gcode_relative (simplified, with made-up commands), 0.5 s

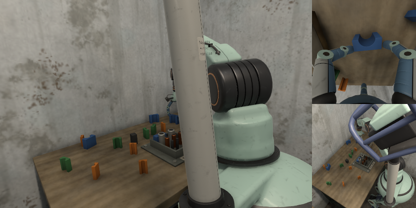R 535 -360 48, -1 0 -100, 88 -48 -1, 118, tips 0 -34 144, 49 28 146, -96 55 128. Base. Camera -265 431 397, 77 -59 -24, -62 -78 -6

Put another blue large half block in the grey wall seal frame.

G91 G1 X0.0 Y0.0 Z0.0 A0.0 B0.0 C0.0 S98.1
M100 (thumb) 0.0 4.9 0.1
M100 (index) -12.1 -6.8 0.1
